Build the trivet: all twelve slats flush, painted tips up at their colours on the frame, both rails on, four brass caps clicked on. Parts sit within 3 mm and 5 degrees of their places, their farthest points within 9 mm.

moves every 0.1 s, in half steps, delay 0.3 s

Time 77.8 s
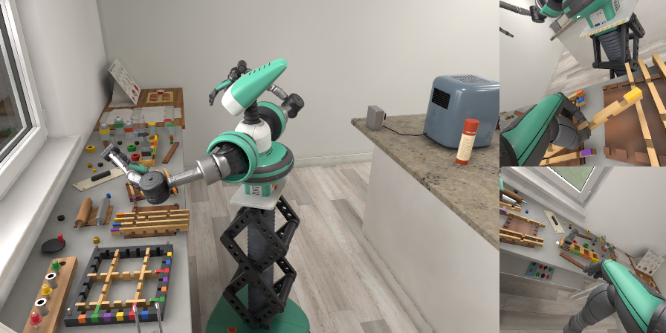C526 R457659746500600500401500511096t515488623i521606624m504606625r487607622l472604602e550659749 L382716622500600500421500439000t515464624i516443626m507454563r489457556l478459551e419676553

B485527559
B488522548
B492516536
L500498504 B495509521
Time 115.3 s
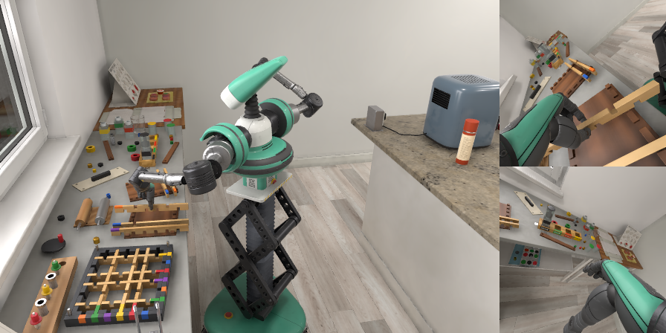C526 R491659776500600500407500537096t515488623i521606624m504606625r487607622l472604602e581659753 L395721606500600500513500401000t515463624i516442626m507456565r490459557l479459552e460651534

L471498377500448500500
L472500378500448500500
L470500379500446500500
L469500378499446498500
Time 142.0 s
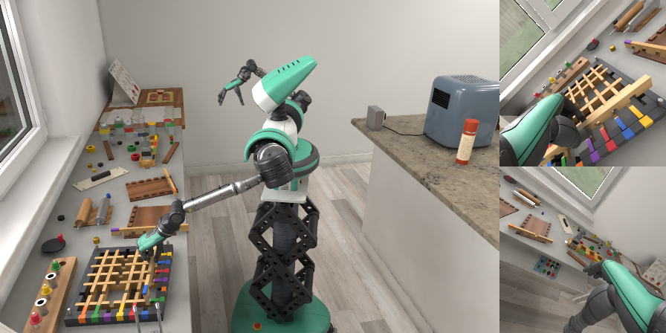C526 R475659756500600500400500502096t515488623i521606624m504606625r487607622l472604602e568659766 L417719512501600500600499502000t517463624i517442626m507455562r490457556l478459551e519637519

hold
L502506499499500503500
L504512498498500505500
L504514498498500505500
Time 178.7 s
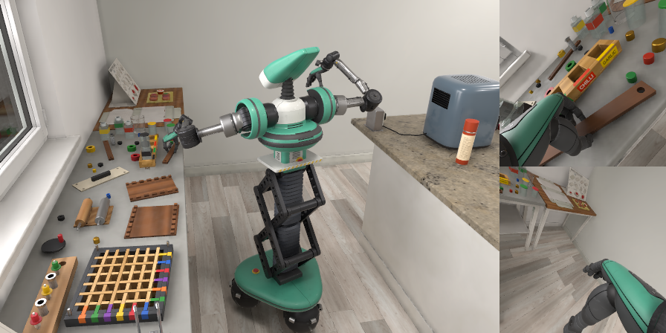C526 R597659833500600500437500578096t515488623i521606624m504606625r487607622l472604602e663659769 L385737780500600500600500491014t515475624i515435625m507457572r490460564l479461557e426680693

L502370499m500500497r500500497l500500498
L501366497500498500500
L495368494500496500500m500500497r500499497l500500498
L485372483499490498500
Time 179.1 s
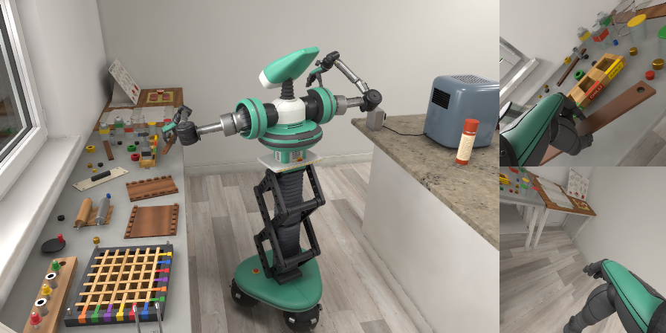C526 R597659833500600500437500578096t515488623i521606624m504606625r487607622l472604602e663659769 L385719780500600500600500491014t515474624i515435625m507457568r490460561l479460555e425675693

L469384462499480498500
L454400440500470500500m500499498r500499499l500499499
L435430418500460500500e498470486
L423458406500452500500e499476483
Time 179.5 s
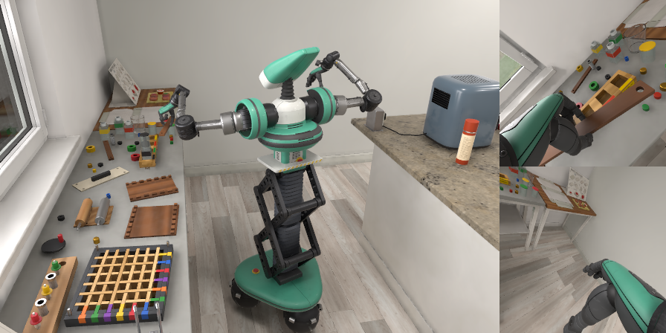C526 R597659833500600500437500578096t515488623i521606624m504606625r487607622l472604602e663659769 L383692778500600500600500496014t515474624i515435625m507457565r490459558l479460552e424669695

L418480399500448500500m500499499r499499499l500499499e499486485
L417494398500446500500e500490487
L416500396498446501500
L418500399498448501500
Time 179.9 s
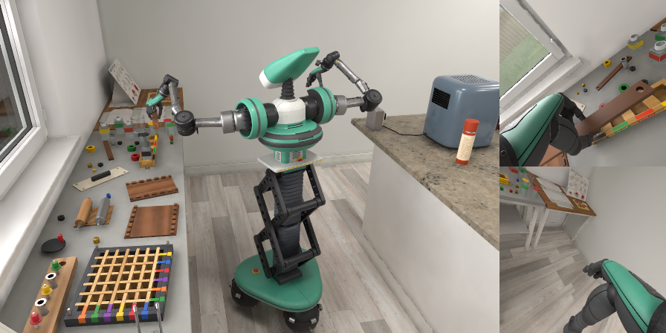C526 R597659833500600500437500578096t515488623i521606624m504606625r487607622l472604602e663659769 L369679761500600501597500526014t515474624i515435625m507456563r490459557l478459552e423663693

L431500413499456503500
L446500432499466503500
L469500462498480501500
hold
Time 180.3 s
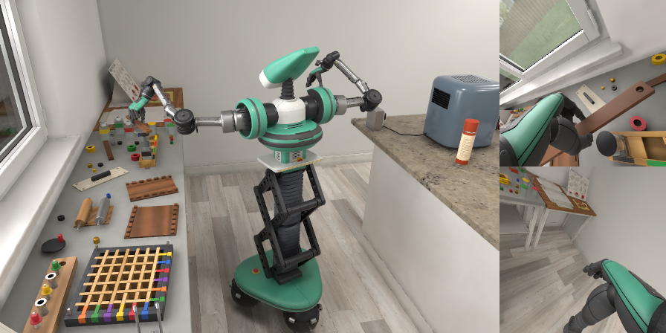C526 R597659833500600500437500578096t515488623i521606624m504606625r487607622l472604602e663659769 L351679739501600500580499560015t515474624i515435625m507455563r490458556l478458551e423661692

hold
L501500502
hold
B499502503
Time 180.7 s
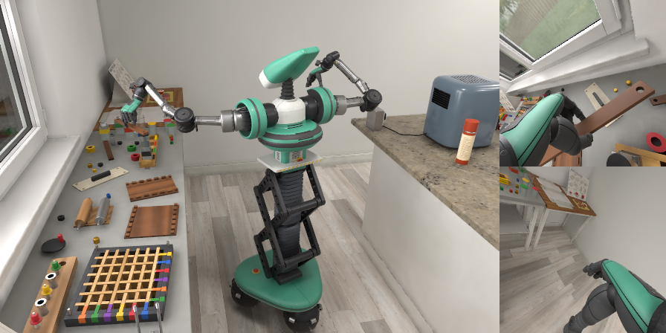C526 R597659833500600500437500578096t515488623i521606624m504606625r487607622l472604602e663659769 L346679732501600500572500569015t515474624i515435625m507455563r490458556l478458551e423659695

B496506508
B493511514
B491515519
B488519525
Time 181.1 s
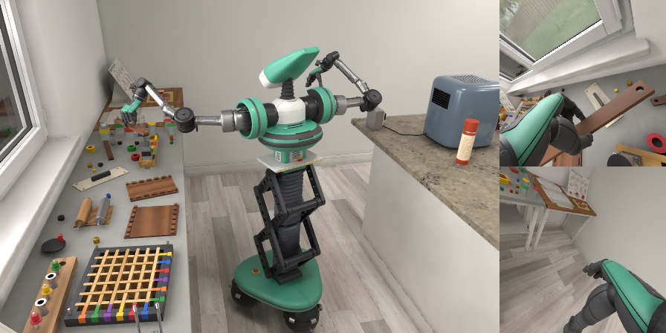C526 R596659833500600500437500578096t515488623i521606624m504606625r487607622l472604602e663659769 L346678731500600500572500570015t515474624i515435625m507455563r490458556l478458551e423659694

B485523531
B483527536
B481530540
B478533544
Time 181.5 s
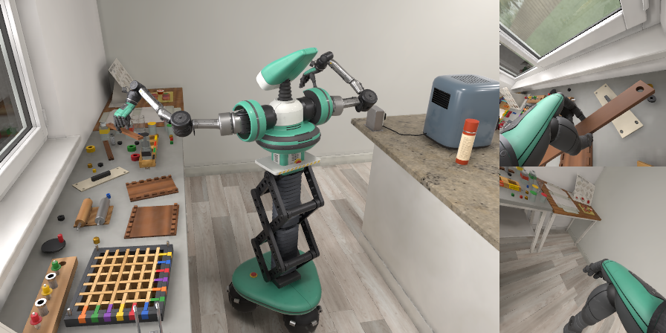C526 R585659829500600500432500574096t515488623i521606624m504606625r487607622l472604602e657659769 L341679712500600499567500574015t515474624i515435625m507455563r490458556l478458551e421659682

B476535548
B475538551
B473540553
B472542555
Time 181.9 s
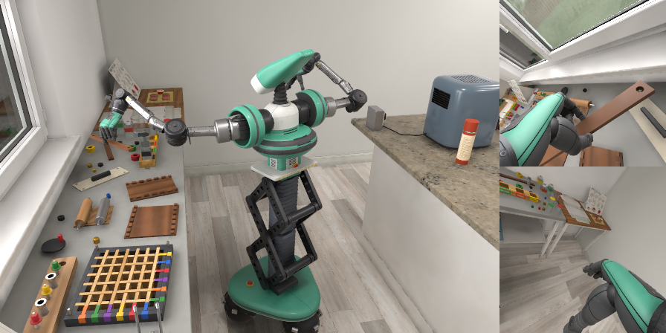C526 R563659819500600500424500565096t515488623i521606624m504606625r487607622l472604602e643659768 L336679673500600499558500582015t515474624i515435625m507455563r490458556l478458551e419659654

B471542557
B471543559
B470543559
B471543558
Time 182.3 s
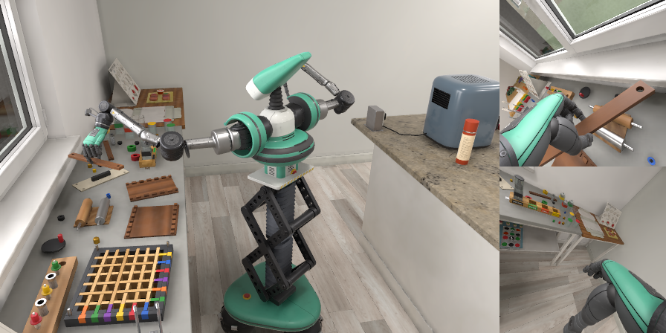C526 R538659801500600500415500552096t515488623i521606624m504606625r487607622l472604602e625659764 L336679622500600500544500590015t515474624i515435625m507455563r490458556l478458551e421659617

B471542557
B472541556
B473540554
B475538551
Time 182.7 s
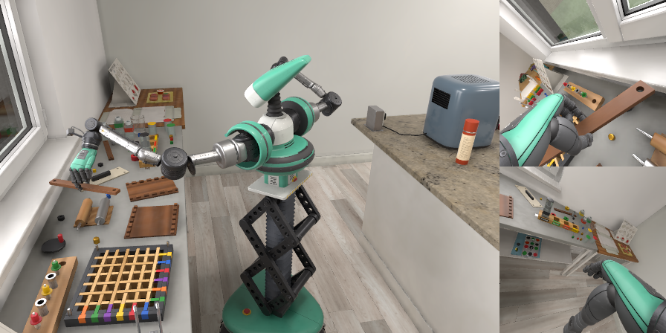C526 R514659779500600500407500537096t515488623i521606624m504606625r487607622l472604602e606659757 L346679567500600500528500596015t515474624i515435625m507455563r490458556l478458551e431659577

B477536548
B479533544
B481530540
B483526535
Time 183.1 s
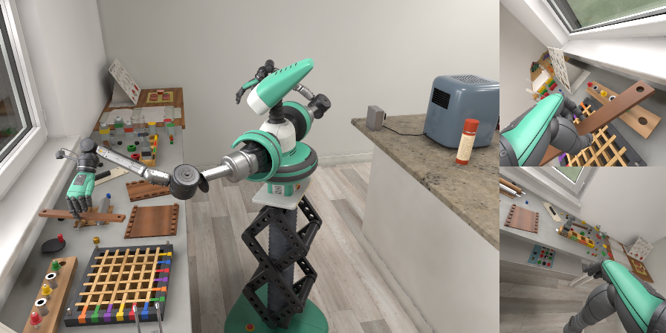C526 R496658754500600500402500522096t515488623i521606624m504606625r487607622l472604602e590659748 L363679519500600500513500599015t515474624i515435625m507455563r490458556l478458551e445659542

B485523531
B487519525
B490515520
B494510514
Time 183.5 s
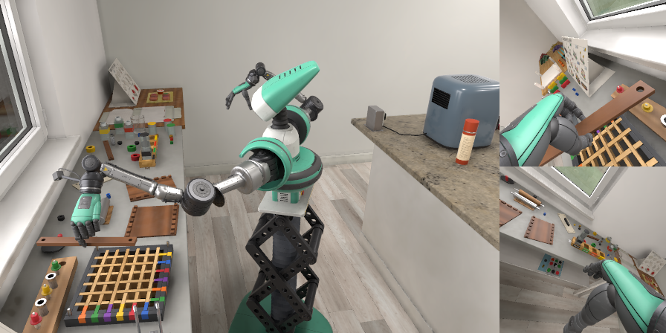C526 R485658735500600500401500511096t515488623i521606624m504606625r487607622l472604602e579659739 L380679487500600500502500600015t515474624i515435625m507455563r490458556l478458551e460659517

B497506508
hold
hold
hold
